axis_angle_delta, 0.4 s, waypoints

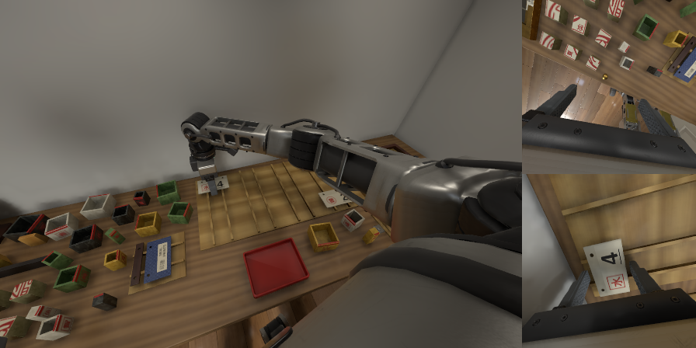R 552 -120 24, 0 0 -100, -97 24 0, 71. L 300 312 154, 0 0 -100, 0 -100 0, 110. Base. Head -31 45. Camera 110 -42 485, 60 -36 -71, -52 -86 0

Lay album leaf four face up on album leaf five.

right position: 0.0 0.0 0.2; gripper: 5.4
base: 0.0 0.0 0.0
